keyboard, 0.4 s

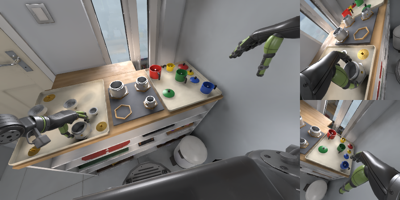R 335 187 322, 0 100 0, -20 0 98, 96, tips 15 -12 123, 21 106 124, 4 106 125, -13 107 122, -28 104 102. L -337 451 202, 1 100 1, -41 1 -91, 70, tips 15 -4 125, 24 -89 126, 6 -90 126, -10 -40 66, -21 -39 60. Base. Camera 500, 0 77 64, 100 0 0

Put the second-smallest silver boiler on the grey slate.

L> f2 x23 thumb 1 -19 -1 index -1 5 -1 middle 0 5 -1 ring 0 1 -2 little 0 -1 -3
